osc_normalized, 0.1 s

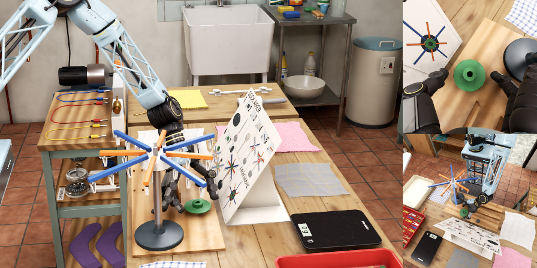R 696 112 844, 26 -54 -80, -90 -44 0, 97, tips 0 -61 176, 30 123 159, 0 59 178, -30 123 158. Camera 499 -1281 1714, 14 90 -42, 99 -15 0

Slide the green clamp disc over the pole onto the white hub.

[-0.003, -0.003, -0.029, 0.000, 0.000, 0.000, -0.27, 0.000, 0.000, 0.000, 0.000, 0.000, 0.000, 0.000, 0.000, 0.000, 0.000, 0.000, 0.000]
